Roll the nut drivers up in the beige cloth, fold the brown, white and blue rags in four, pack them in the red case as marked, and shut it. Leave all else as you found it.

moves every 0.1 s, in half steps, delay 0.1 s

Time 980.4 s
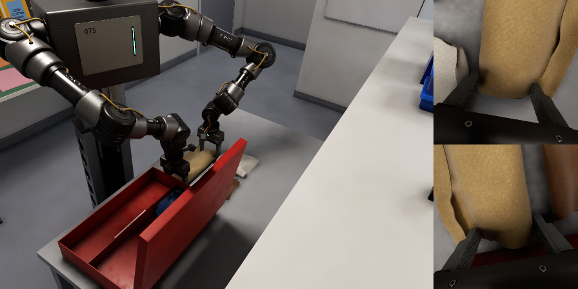C537 R474735492504600507583501444079e434637447 L506735542500600500417500556074e551629569

R500502500500500500492 L500502500500500500492
L498502499
R500502500
R500502500 L498502499
R500502500
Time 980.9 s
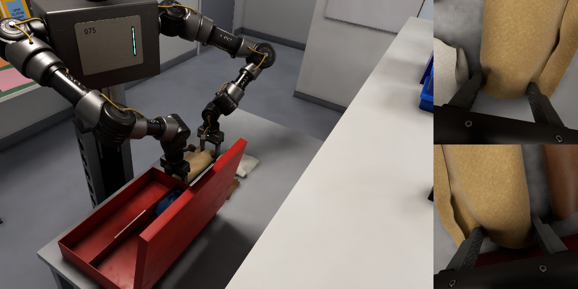C537 R474735492504600507583501444071e434637448 L506735542500600500417500556066e551629569

R500502500
R500502500498500499493 L500502500500500500495
R502502501
L500500500
hold
R500502500501500498500 L500502500
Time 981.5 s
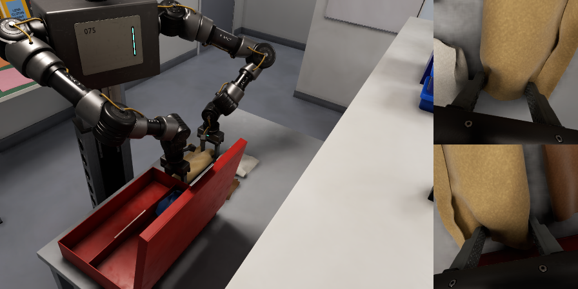C537 R474735492504600507583500444064e434637448 L506735542500600500417500556061e551629569

hold
R500502500500500500493 L498502499500500500493
hold
hold
L501500498
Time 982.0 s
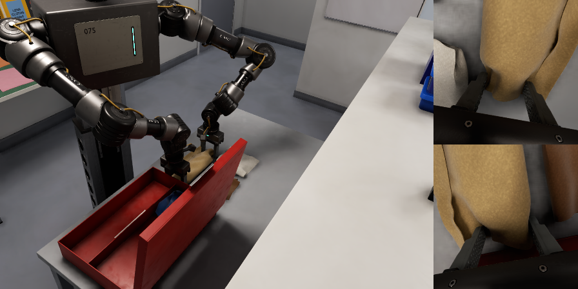C537 R474735492504600507583501444058e434637448 L505735541500600500417500556054e551629569

hold
L500502500
R501502498500500497493 L500502500500500500495
R503502500
hold
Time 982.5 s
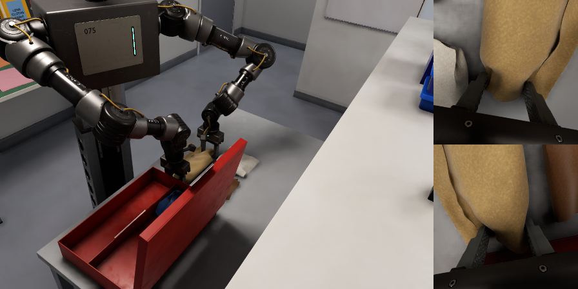C537 R474735492504600507583501444051e434637448 L506735541500600500417500556054e551629569

R500502500500500500500
R500502500500500500493 L498502499500500500493
hold
hold
hold
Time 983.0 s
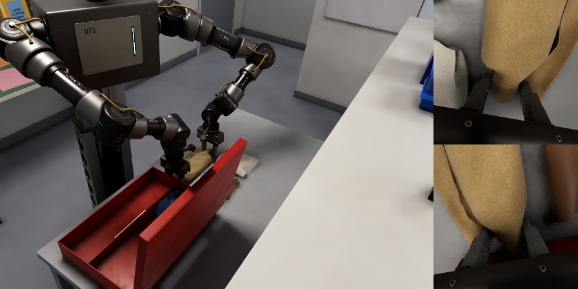C537 R474735492504600508583501444044e434637448 L505735541500600500417500556043e551629569

R502502501500500500493 L500500500498500499494
hold
L500502500
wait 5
R501500498500500500492 L501502498500500500492
hold
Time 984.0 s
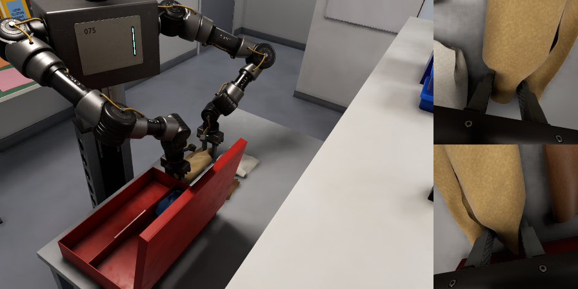C537 R474735492504600508583501444037e434637448 L505735541500600500417500556037e551629569

R502502501
L500500500
R500502500498500499492 L500500500500500500492
L500502500
R500500500
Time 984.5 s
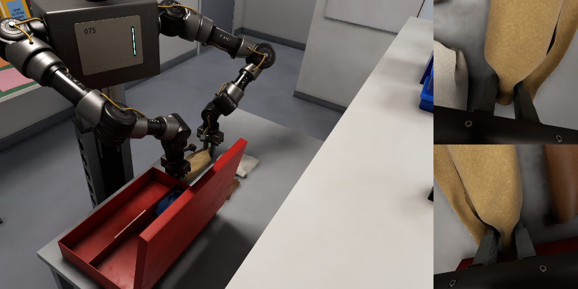C537 R474735493504600508583501444023e434637448 L505735541500600500417500556023e551629569

hold
R501502498500500500492 L500502500501500498492
hold
R500502500 L500500500500500500500
hold
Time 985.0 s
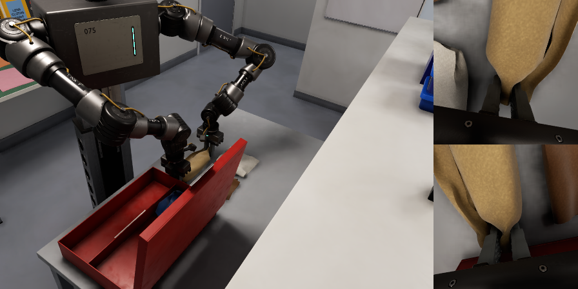C537 R474735493504600507583500444014e434637449 L505735541500600500417500556014e551629568

R500502500500500500494 L500502500500500500494
hold
L500502500
hold
R500500500500500500495 L500502500500500500495
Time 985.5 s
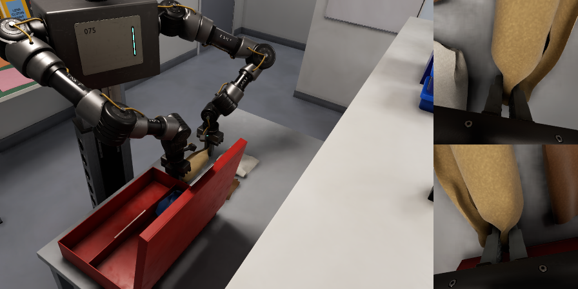C537 R474735493504600507583500444010e434637449 L505735541500600500417500556010e551629568

R500502500500500500495
R501502498 L500502500500500500495
L500500500500500500495
L500502500500500500495
hold
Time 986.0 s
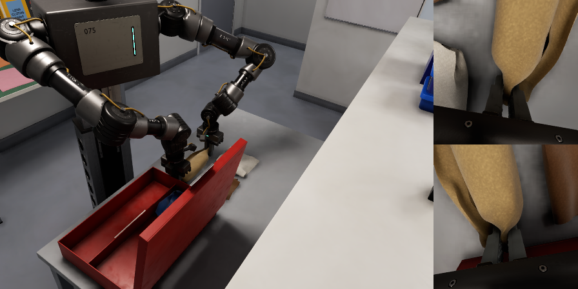C537 R474735493504600507583501444008e434637449 L505735541500600500417500556009e551629569

hold
L501500498
hold
L500502500
hold
